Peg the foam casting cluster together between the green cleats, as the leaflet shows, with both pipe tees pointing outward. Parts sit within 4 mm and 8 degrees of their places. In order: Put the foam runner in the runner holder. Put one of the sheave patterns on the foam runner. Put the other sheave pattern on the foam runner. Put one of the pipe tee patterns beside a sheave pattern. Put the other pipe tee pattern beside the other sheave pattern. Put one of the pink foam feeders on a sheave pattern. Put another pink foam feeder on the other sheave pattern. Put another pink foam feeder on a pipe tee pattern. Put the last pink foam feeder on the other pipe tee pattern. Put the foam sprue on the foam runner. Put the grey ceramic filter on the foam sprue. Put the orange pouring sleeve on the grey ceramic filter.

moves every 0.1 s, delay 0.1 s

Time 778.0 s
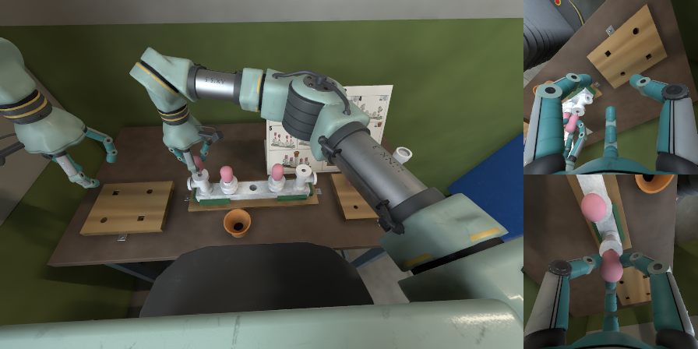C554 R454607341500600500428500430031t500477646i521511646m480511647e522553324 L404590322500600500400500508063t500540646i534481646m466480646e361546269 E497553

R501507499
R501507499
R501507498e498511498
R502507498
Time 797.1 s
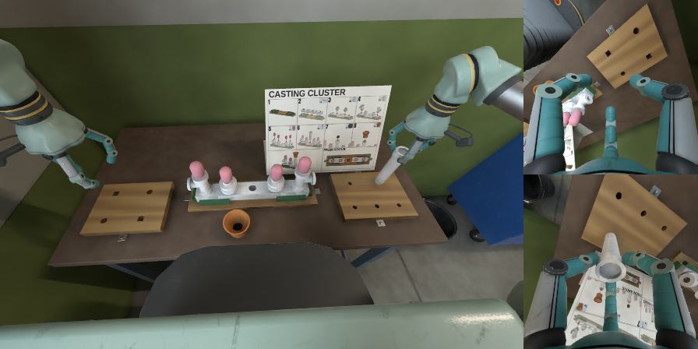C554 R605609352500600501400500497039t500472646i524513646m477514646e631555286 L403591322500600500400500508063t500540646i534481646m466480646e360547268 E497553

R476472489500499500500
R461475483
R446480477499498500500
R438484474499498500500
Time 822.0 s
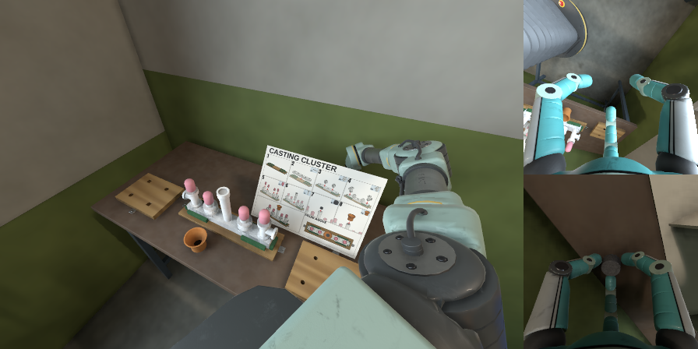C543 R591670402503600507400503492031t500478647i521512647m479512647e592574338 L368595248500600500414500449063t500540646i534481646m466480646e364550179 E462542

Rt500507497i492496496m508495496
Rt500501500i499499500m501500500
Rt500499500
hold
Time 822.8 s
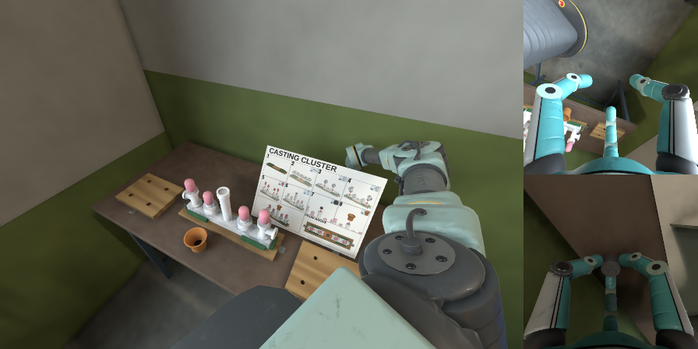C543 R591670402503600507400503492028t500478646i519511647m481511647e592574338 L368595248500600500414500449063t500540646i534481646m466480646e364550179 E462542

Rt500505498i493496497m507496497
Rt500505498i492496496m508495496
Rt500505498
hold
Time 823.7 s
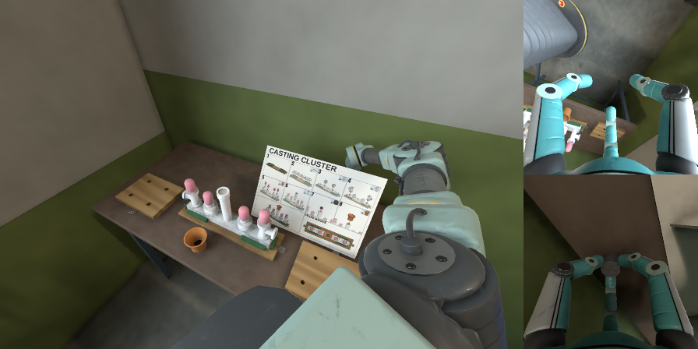C543 R591670402503600507400503492026t500480646i519510646m482511646e592574338 L368595248500600500414500449063t500540646i534481646m466480646e364550179 E462542

R500492498i490495496m509494496
R500484498t500507498m510495496
R500472499
R499462499t500507497m510495495
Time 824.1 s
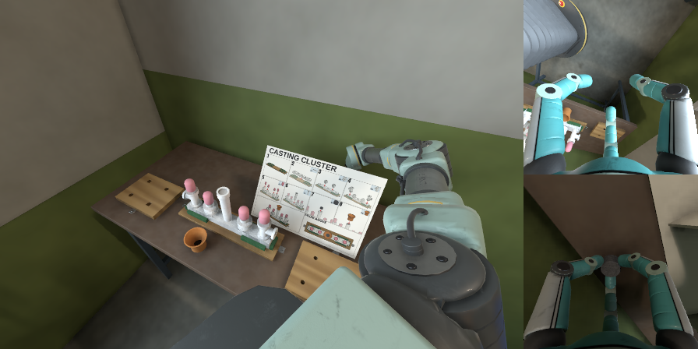C543 R591668402503600507400503492025t500480646i518510646m482510646e594571337 L368595248500600500414500449063t500540646i534481646m466480646e364550179 E462542

R498454499i490495495m511494495
R496450498t500507497
R493443499i489494495
R489437500
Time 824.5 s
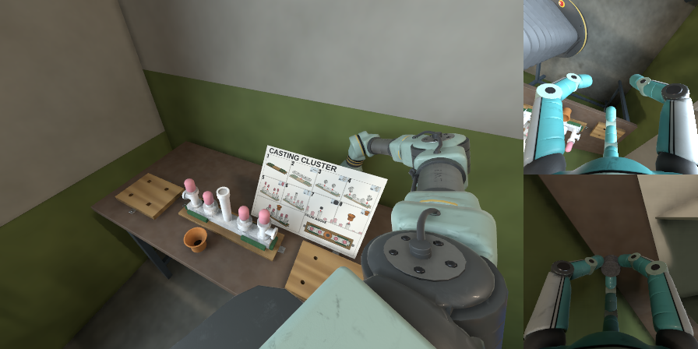C543 R590654402503600507400503492025t500480646i518510646m482510646e599564334 L368595248500600500414500449063t500540646i534481646m466480646e364550179 E462542

R485431501
R482428501
R481426501
R480425501
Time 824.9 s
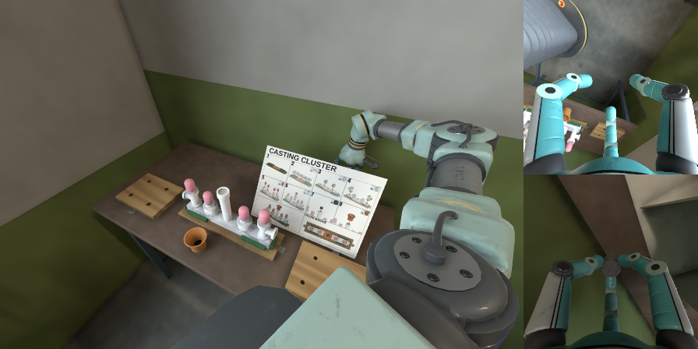C543 R585634403503600507400503491025t500480646i518510646m482510646e602559332 L368595248500600500414500449063t500540646i534481646m466480646e364550179 E462542

R480425501
R479426501e490485509 Le501500502
R475428499
R469432495
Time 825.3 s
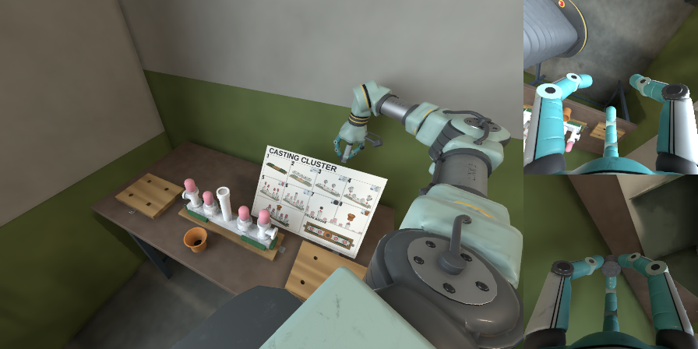C543 R579611404503600507400503491025t500480646i518510646m482510646e601555333 L368595248500600500414500449063t500540646i534481646m466480646e364550179 E462542

R458443488500499499500
R447457481500498499500
R438474475499497499500
R434486472499496500500
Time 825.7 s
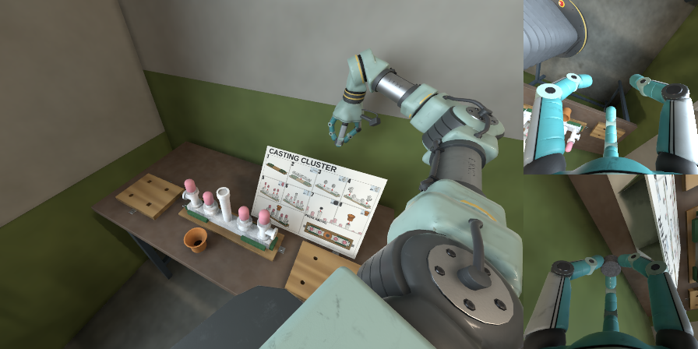C543 R566595401503600507401504490025t500480646i518510646m482510646e597552337 L368595248500600500414500449063t500540646i534481646m466480646e364551179 E462542

R432495469499496500500
R431500468500496500500
R431502468500496500500e474497517
R431504469500496500500
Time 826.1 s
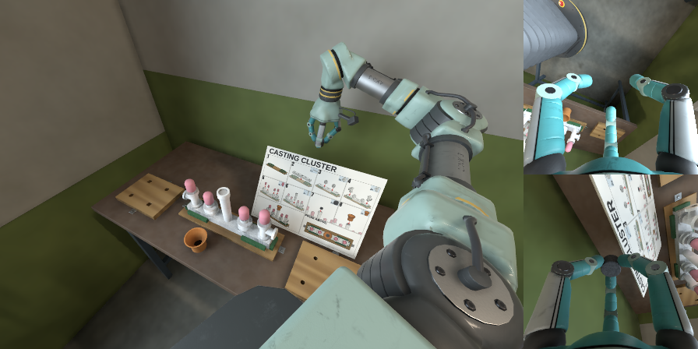C543 R544593392504600507401504486025t500480646i518510646m482510646e591551341 L368595248500600500414500449063t500540646i534481646m466480646e364551179 E462542

R431506470499496500500
R430508470499496500500
R430510472499496501500
R430512473500496501500
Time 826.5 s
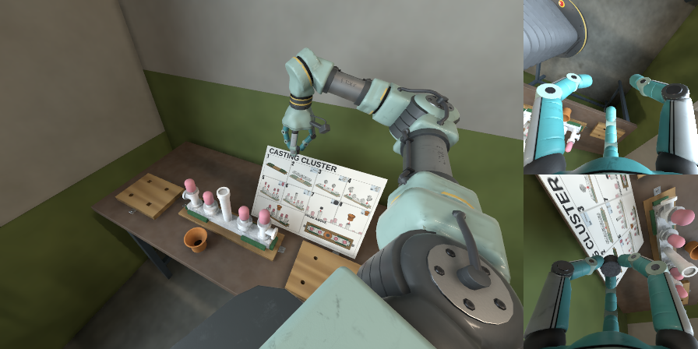C543 R523595384504600507402505482025t500480646i518510646m482510646e580551348 L368595248500600500414500449063t500540646i534481646m466480646e364550179 E462542

R430513474500496501500
R431515474500496501500t500508497i489496496
R431516475500496501500
R431517475500496501500
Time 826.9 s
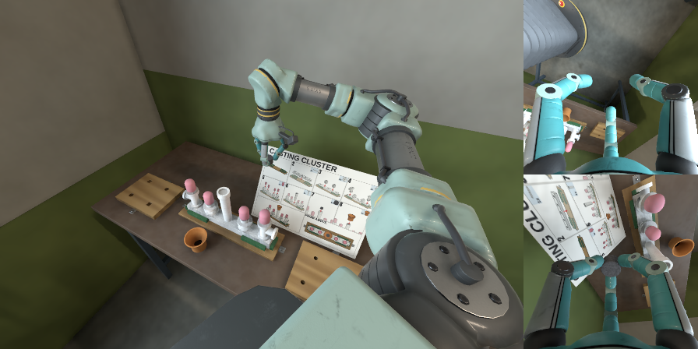C543 R501600376503600507403505478025t500480646i518510646m482510646e564554354 L369595248500600500414500449063t500540646i534481646m466480646e365550179 E462542

R431519476500495501500
R433522476500495501500
R440527479
R450531482500497501500
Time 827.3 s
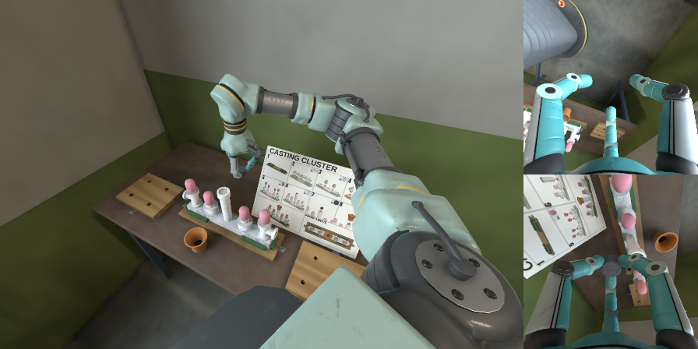C543 R479606369502600507404504473025t500480646i518511647m482510646e545558357 L369595248500600500414500449063t500540646i534481646m466480646e365550179 E462542

R467529487
R483522492i489494495
R494515497
R499508498
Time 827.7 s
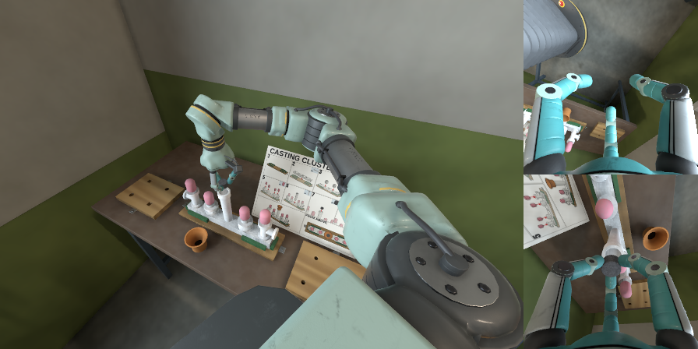C543 R469615365502600507404504471025t500480646i518510647m482511646e538564357 L369595248500600500414500449063t500540646i534481646m466480646e365550179 E462542

R501505499
hold
hold
hold
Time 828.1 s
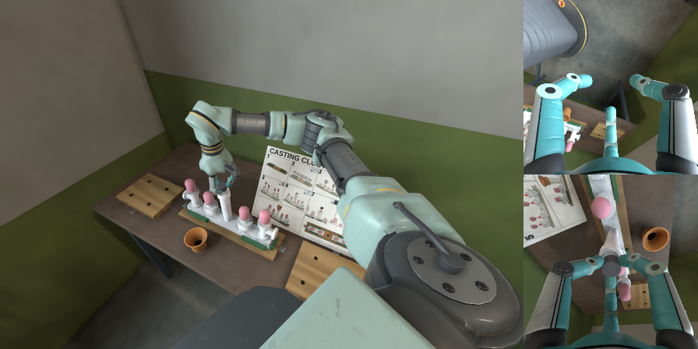C543 R468617365502600507404503471025t500480646i518510647m482511646e537565357 L369595248500600500414500449063t500540646i534481646m466480646e365550179 E462542

R501499500
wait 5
R502499500
R503499500
hold
hold
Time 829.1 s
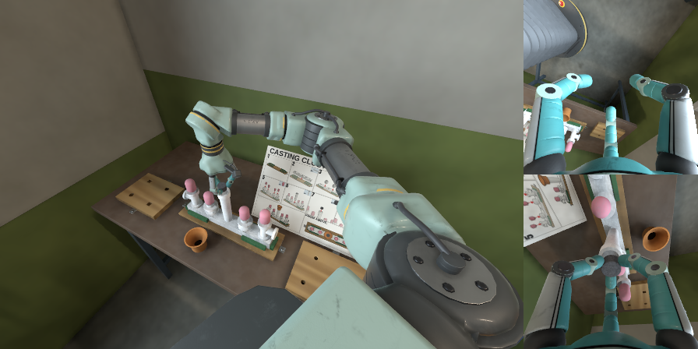C543 R468617366502600507404503471025t500480646i518510647m482511646e538565357 L369595248500600500414500449063t500540646i534481646m466480646e365550179 E462542

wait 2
R502500500
R502503501
R502505501
R502506501
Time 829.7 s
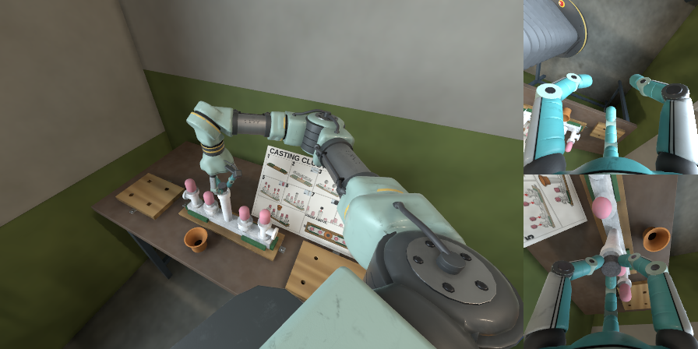C543 R468618366502600507404503471025t500480646i518510647m482511646e538565357 L369595248500600500414500449063t500540646i534481646m466480646e365550179 E462542

R502506501
R502507501
R502507500
R502507500
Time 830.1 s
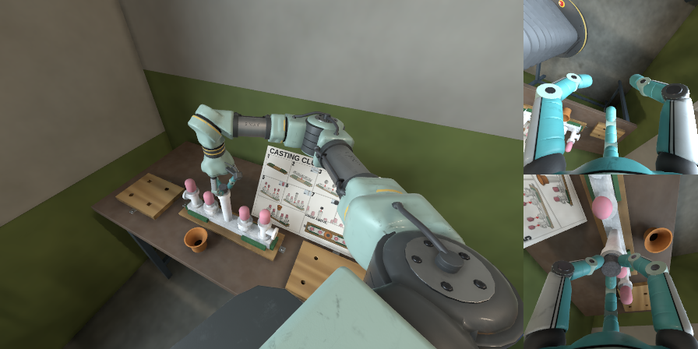C543 R469620366502600507404503471025t500480646i518510647m482511646e538567357 L369595248500600500414500449063t500540646i534481646m466480646e365550179 E462542

R502506500
R501506500
R501498499
hold
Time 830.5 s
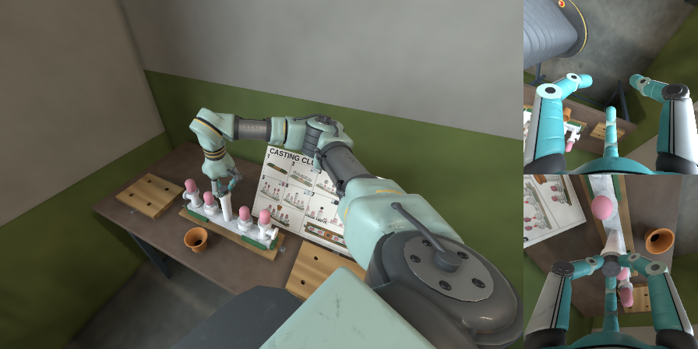C543 R469622367501600507404503471025t500480646i518510646m482510646e538568357 L369595248500600500414500449063t500540646i534481646m466480646e365550179 E462542

hold
hold
hold
hold
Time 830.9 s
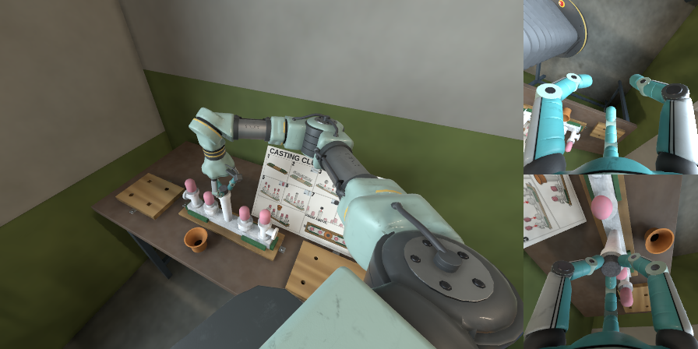C543 R469621366502600507404503471025t500480646i518510646m482510646e538567357 L369595248500600500414500449063t500540646i534481646m466480646e365550179 E462542

hold
R502494500
R502490500
R502486500
R501485500
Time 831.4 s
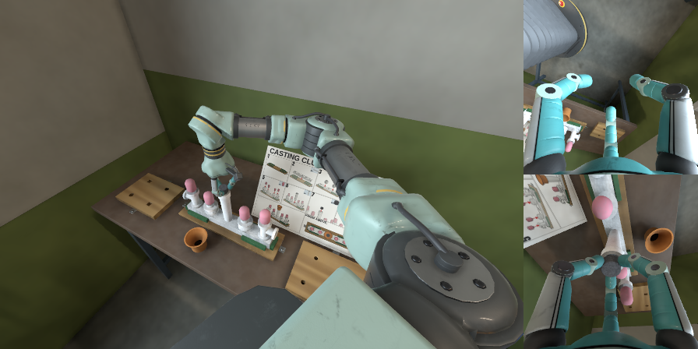C543 R469619366502600507404503471025t500480646i518510646m482510646e538566357 L369595248500600500414500449063t500540646i534481646m466480646e365550179 E462542

R501489499
R501493499
hold
hold
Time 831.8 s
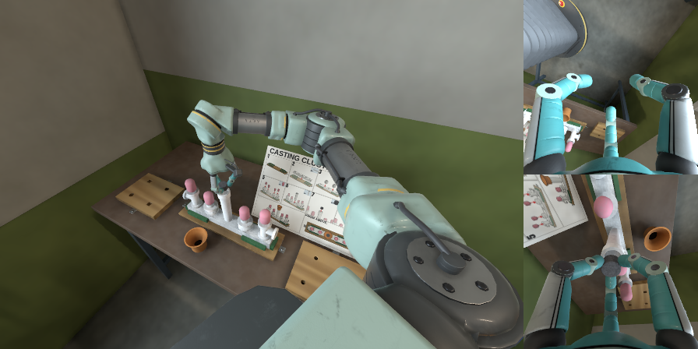C543 R469617366501600507404503471025t500480646i518510646m482510646e538564357 L369595248500600500414500449063t500540646i534481646m466480646e365550179 E462542

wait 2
R501501499
R501504499
R501506499
R501507499
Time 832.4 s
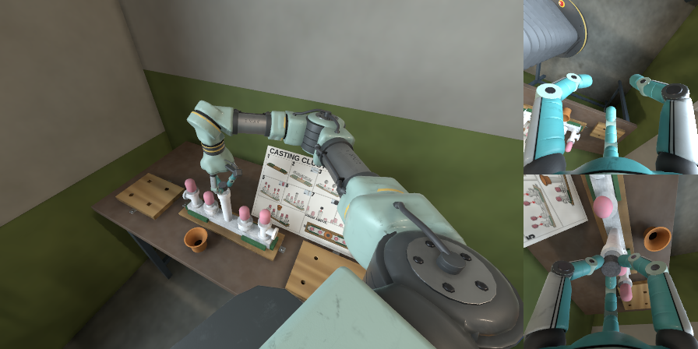C543 R469618366502600507404503471025t500480646i518510646m482510646e538565357 L369595248500600500414500449063t500540646i534481646m466480646e365550179 E462542

R501507499
R501507499
R501507500m512495495
R501506500
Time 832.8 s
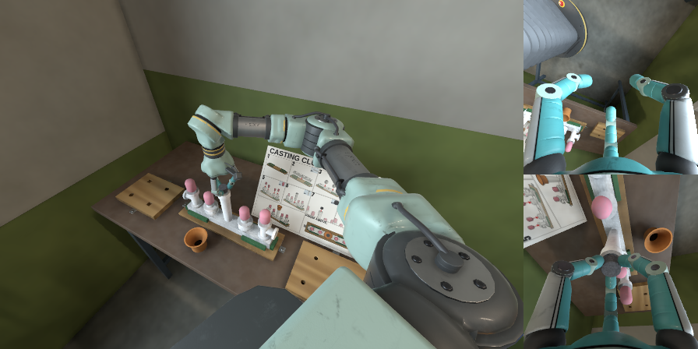C543 R468620366502600507404503471025t500480646i518510646m482511646e538567357 L369595248500600500414500449063t500540646i534481646m466480646e365550179 E462542

R501506500
R501505499
R501499499
hold
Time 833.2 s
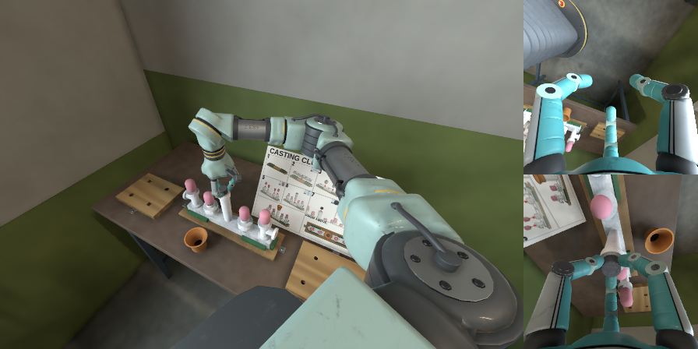C543 R468622366501600507404503471025t500480646i518510646m482511646e538568357 L369595248500600500414500449063t500540646i534481646m466480646e365550179 E462542

R502497500
hold
hold
hold
R501498499t500507497i490496496m510495495
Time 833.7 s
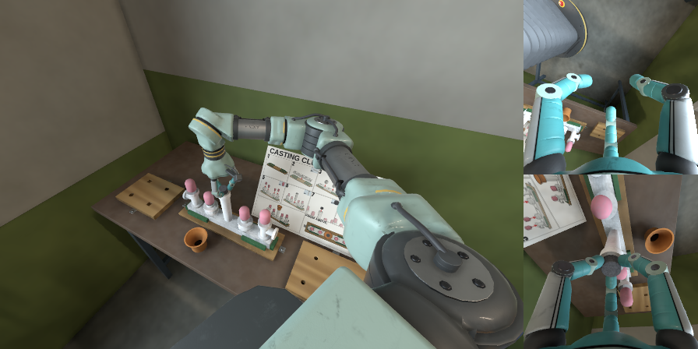C543 R468621366502600507404503471025t500480646i518510646m482511646e538567357 L369595248500600500414500449063t500540646i534481646m466480646e365550179 E462542

R501498499t500503499i495498498m505498498
R501497499t500499500i501500500m499500500
Rt500498500i502501500m499501500
Rt500497500i502501500m498501500
Rt500496500i503502500m497502500
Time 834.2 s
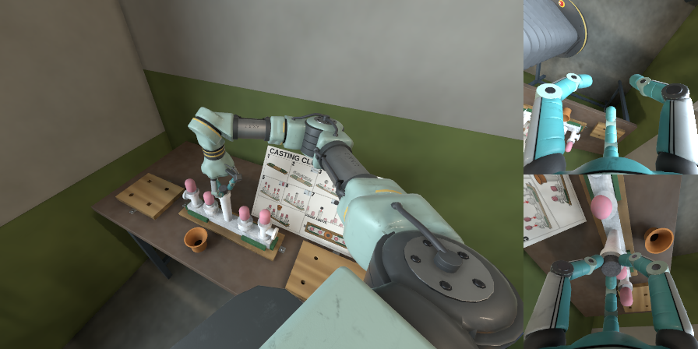C543 R468621366502600507404503471029t500478646i520511647m481512647e538567357 L369595248500600500414500449063t500540646i534481646m466480646e365550179 E462542

R502498500t500491500i507505500m492504500
hold
Rt500494500
hold
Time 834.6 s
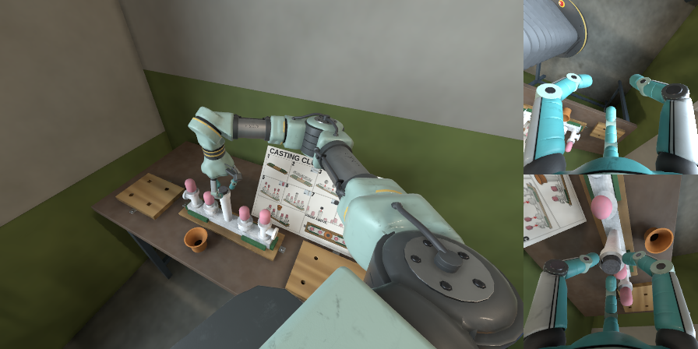C543 R468621366502600507404503471044t500470646i526515647m474515647e538567357 L369595248500600500414500449063t500540646i534481646m466480646e365550179 E462542

hold
hold
R501493499
R500486498t500496500i504502500m496502500
R494480493500499500500t500487500i511506500m489506500
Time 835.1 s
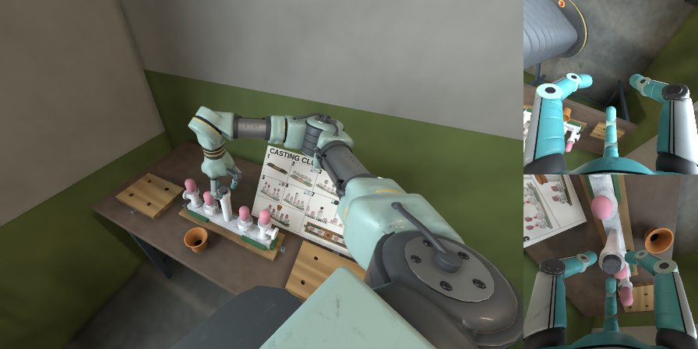C543 R468620366502600507404503471048t500468646i527516647m473516647e538566357 L369595248500600500414500449063t500540646i534481646m466480646e365550179 E462542

R485478485500496500500t500480500i518510500m482510500
R472483473498488499500t500480500i518510500m482510500
R460490464497479499500
R453504458495474499500
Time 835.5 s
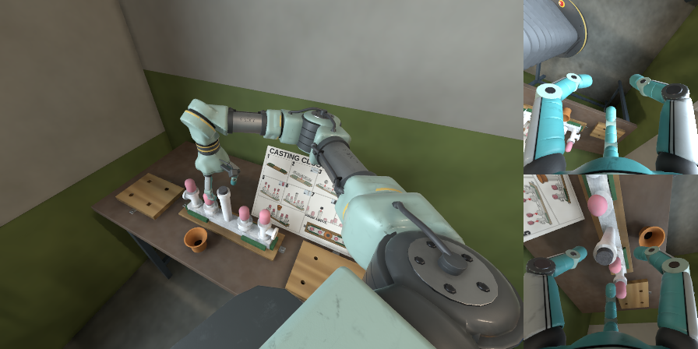C543 R463614361501600506406503465088t500447647i545526647m455526647e530563357 L369595248500600500414500449063t500540646i534481646m466480646e365550179 E462542

R453517458495473500500
R459535463496477500500
R468550470497482501500
R478561478498488501500
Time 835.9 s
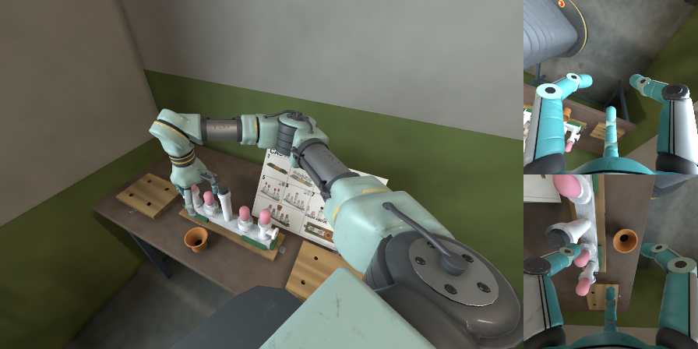C543 R449620350501600502419502441096t500444646i548528647m452528647e517567354 L369595248500600500414500449063t500540646i534481646m466480646e365550179 E462542

R486567485
R492566491
R496562494
R499547497
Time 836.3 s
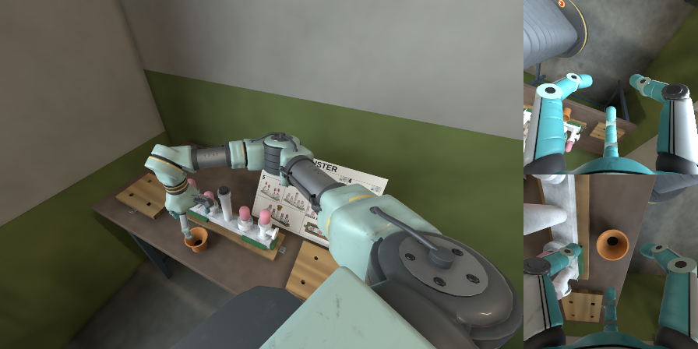C543 R443641345501600500424501435096t500444646i549528647m452528647e513581350 L369595248500600500414500449063t500540646i534481646m466480646e365550179 E462542

R501532498
R502518499
R502510500
hold
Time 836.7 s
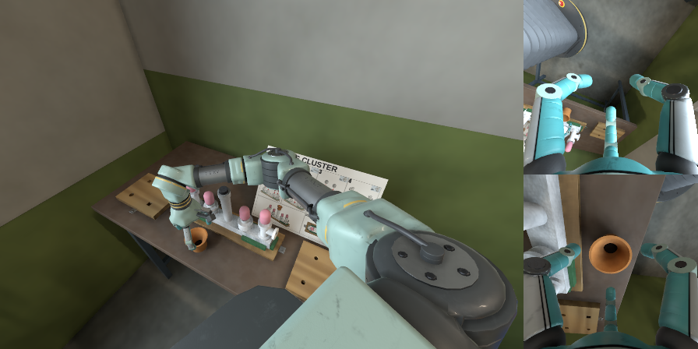C543 R443652344501600500424501435096t500444646i549528647m452528647e513586348 L369595248500600500414500449063t500540646i534481646m466480646e365550179 E462542

R501502500
hold
hold
hold
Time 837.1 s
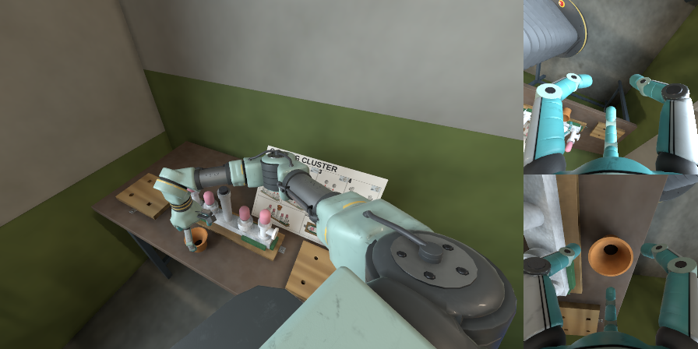C543 R443653344500600500424501435096t500444646i549528647m452528647e513586348 L369595248500600500414500449063t500540646i534481646m466480646e365550179 E462542

R502504500
R502510500
R502520500
R502527500t500505500i497498500m503498500
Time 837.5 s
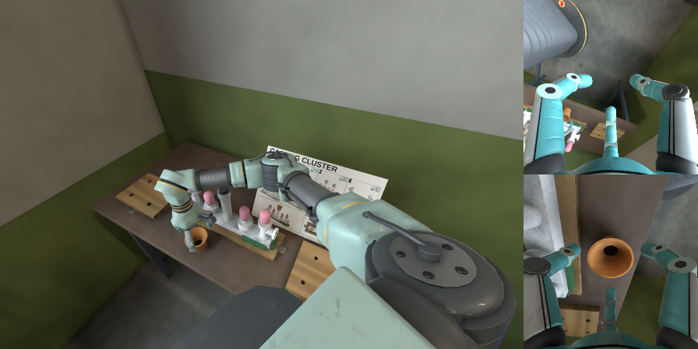C543 R443656344500600500424500435096t500444646i549528647m452528647e513588347 L369595248500600500414500449063t500540646i534481646m466480646e365550179 E462542

R501532500t500512500i490494500m510494500
R501534500t500512500
R501530500t500511500i490494500m510494500
R502524500t500511500i489494500m511494500
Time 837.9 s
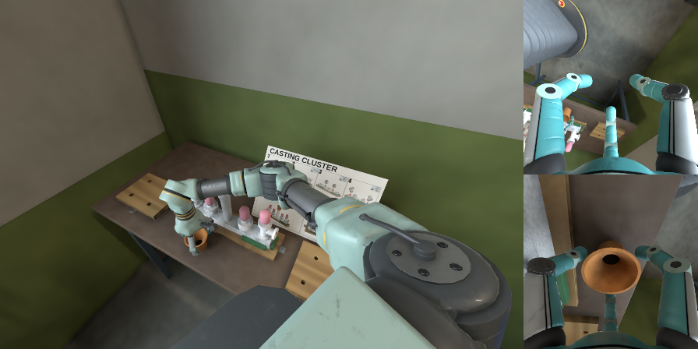C543 R443666345501600500424501435073t500456646i539522647m461522647e512594344 L369595248500600500414500449063t500540646i534481646m466480646e365550179 E462542

R502514500t500511500i489494500m510494500
Rt500503500i495497499m505497499
Rt500502500i497499500m503499500
Rt500502499i496498499m504498499
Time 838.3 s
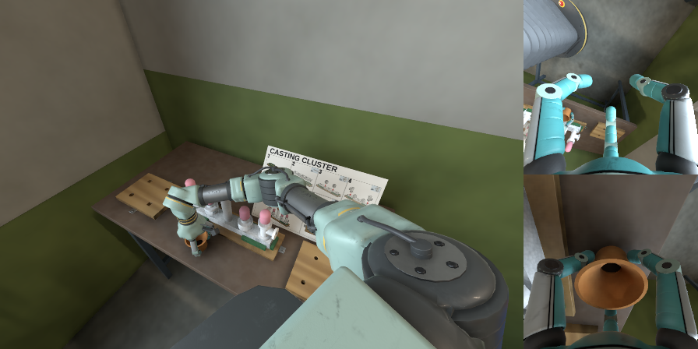C543 R443670345500600500424501435055t500464647i531518647m469518646e512596343 L369595248500600500414500449063t500540646i534481646m466480646e365550179 E462542

Rt500507499i492495498m508496498
Rt500509497i488493496m512493496
Rt500509498
hold
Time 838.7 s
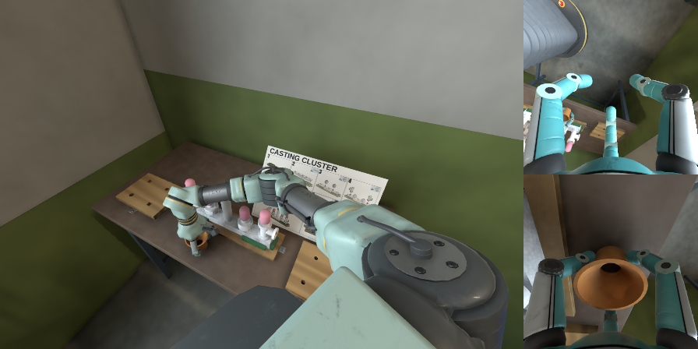C543 R443670345500600500424501435050t500467646i529516646m471516646e512596343 L369595248500600500414500449063t500540646i534481646m466480646e365550179 E462542

hold
R501492500
R501483500t500507498
R501467500
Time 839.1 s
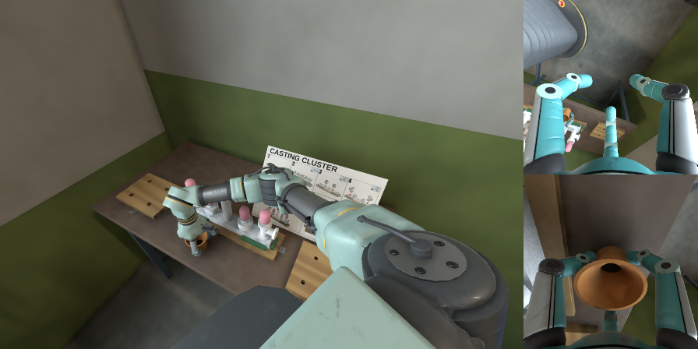C543 R443668345500600500424501435050t500467646i528516646m471516646e512595344 L369595248500600500414500449063t500540646i534481646m466480646e365550179 E462542

R502452500m510495497
R504438501
R506429503
R509425505
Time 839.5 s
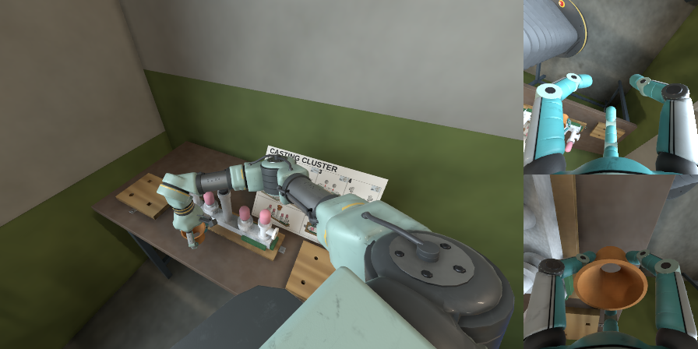C543 R443652345500600501424500435050t500467646i528516646m471516646e514586348 L369595248500600500414500449063t500540646i534481646m466480646e365550179 E462542

R512424508i491495497
R516424511
R521426516
R528431522
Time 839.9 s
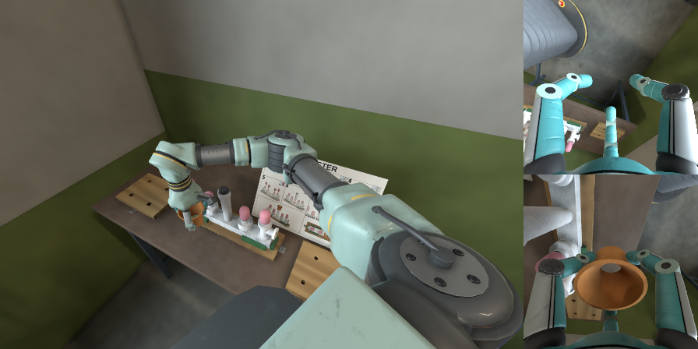C543 R447629348500600501424501435050t500467646i528517646m471516646e518571353 L369595248500600500414500449063t500540646i534481646m466480646e365550179 E462542

R536438528
R543449533
R547460537
R544478535
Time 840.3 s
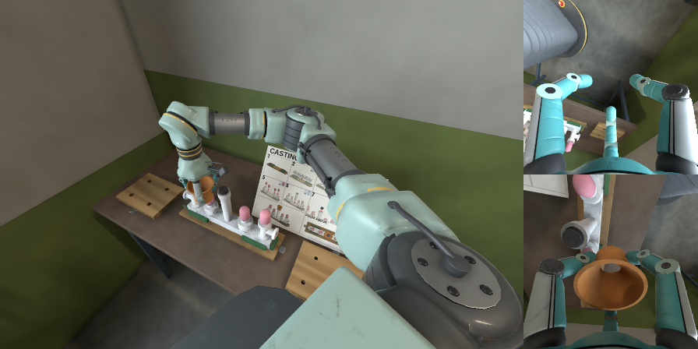C543 R459612358500600501424500435050t500467646i528517646m471516646e529559357 L369595248500600500414500449063t500540646i534481646m466480646e365550179 E462542

R538493530
R526505520
R515510511
R507510504
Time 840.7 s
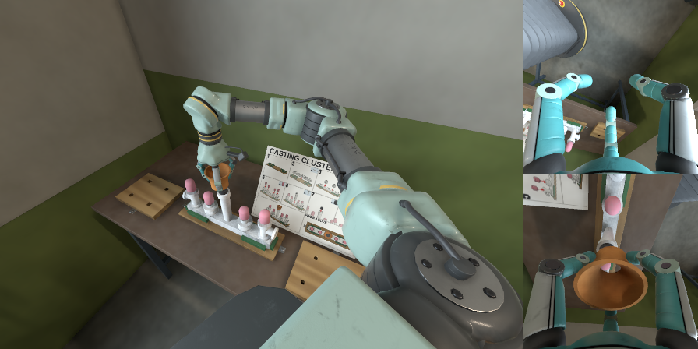C543 R468611366500600500424500435050t500467646i528517646m471516646e538558357 L369595248500600500414500449063t500540646i534481646m466480646e365550179 E462542

R503508501
hold
R502502499
hold
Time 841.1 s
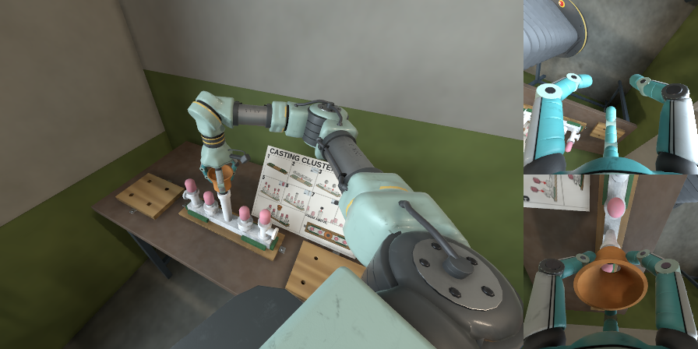C543 R468613366500600500424500435050t500467646i528517646m471516646e539559357 L369595248500600500414500449063t500540646i534481646m466480646e365550179 E462542

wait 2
R501500500
R501502500
R501504500
R501505500
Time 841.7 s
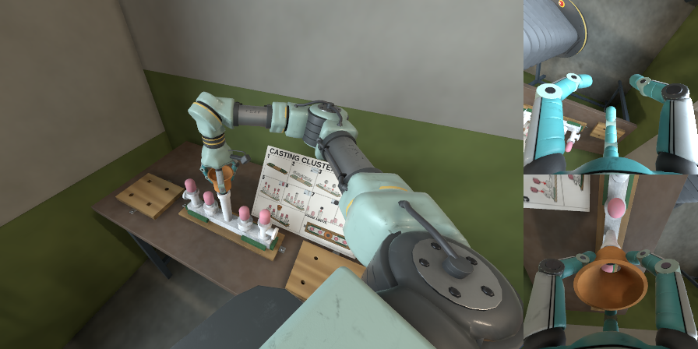C543 R468614366500600500424500435050t500467646i528517646m471516646e538560357 L369595248500600500414500449063t500540646i534481646m466480646e365550179 E462542

R501506501
R501506501
R501507500
R502507500
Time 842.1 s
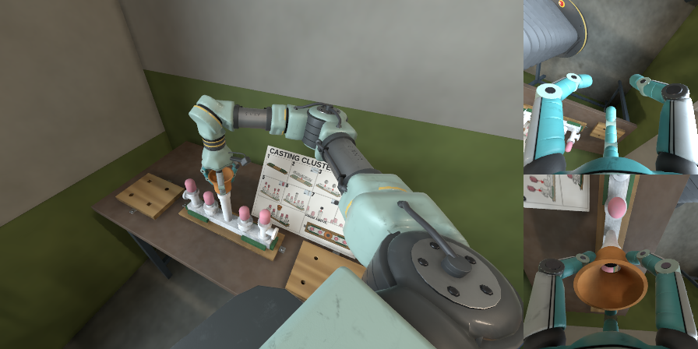C543 R468616367500600500424500435050t500467646i528517646m471516646e538561357 L369595248500600500414500449063t500540646i534481646m466480646e365550179 E462542

R502507499
R502507500
R501507499m510496498
R501507500
